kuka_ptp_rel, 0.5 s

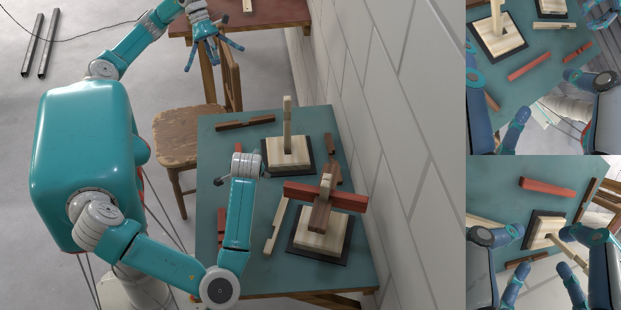R joints 53 40 -28 115 80 -86 14, 440 -85 217, 14 61 -78, 53 62 58, 55, tips 0 -37 122, 31 0 121, 0 31 121, -31 0 121. L joints 59 71 -13 113 -66 91 -21, 408 242 368, 18 -60 -78, 10 -78 62, 54, tips 0 37 122, 92 0 112, 0 -30 122, -92 0 112. Torso joints 409. Base. Camera 307 -960 1252, 7 67 -74, 98 -19 -8

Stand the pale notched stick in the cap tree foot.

R: PTP_REL {A1 8.11, A2 -0.78, A3 -17.09, A4 -4.18, A5 -12.14, A6 -5.92, A7 -23.88}
R: GRIP(69.3)
L: PTP_REL {A1 15.17, A2 -14.84, A3 -17.46, A4 -11.53, A5 1.25, A6 5.81, A7 17.43}
L: GRIP(59.7)
L: SET_thumb({thumb_x 0.0, thumb_y -0.9, thumb_z 0.0})
L: SET_index({index_x -2.1, index_y 0.0, index_z 1.9})
L: SET_middle({middle_x 0.0, middle_y 0.3, middle_z -0.6})
L: SET_ring({ring_x 0.1, ring_y 0.0, ring_z -0.1})
